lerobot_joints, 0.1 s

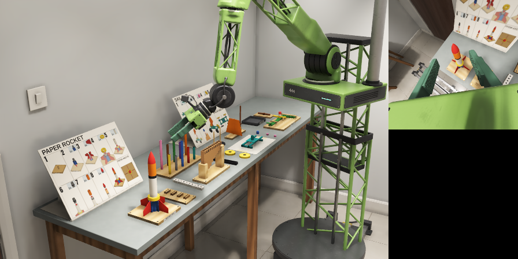R joints -9 51 119 -142 45 -7, 918 28 313, 74 -33 -59, -41 -91 -1, 68. Torso joints 878. Base. Camera 1743 1394 874, -53 -78 -32, -82 57 -3
{"j1.pos": -8.9, "j2.pos": 50.5, "j3.pos": 119.3, "j4.pos": -142.1, "j5.pos": 45.2, "j6.pos": -7.4, "grip.pos": 65, "t1.pos": 878.4, "forward.pos": 0.0, "left.pos": 0.0, "turn_left.pos": 0.0}

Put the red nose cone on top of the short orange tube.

{"j1.pos": -9.1, "j2.pos": 50.0, "j3.pos": 119.7, "j4.pos": -141.7, "j5.pos": 45.1, "j6.pos": -7.6, "grip.pos": 65, "t1.pos": 878.3, "forward.pos": 0.1, "left.pos": 0.1, "turn_left.pos": 0.0}
